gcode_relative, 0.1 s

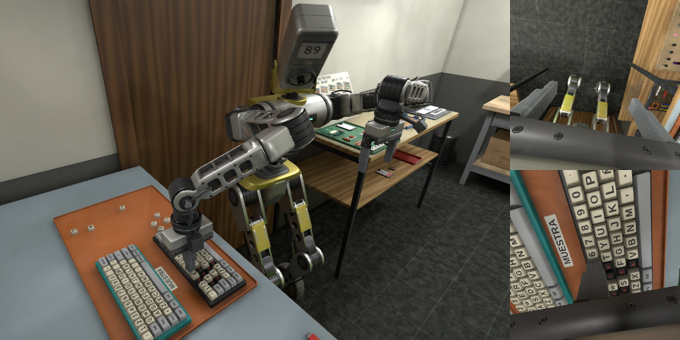R 292 -517 46, 0 0 -100, -11 99 0, 0. L 398 14 243, 0 0 -100, 0 -100 0, 110. Base. Camera 822 -720 619, -71 52 -47, 57 82 4

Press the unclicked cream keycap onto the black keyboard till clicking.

T1 G91 G1 X-0.3 Y-0.3 Z-4.9
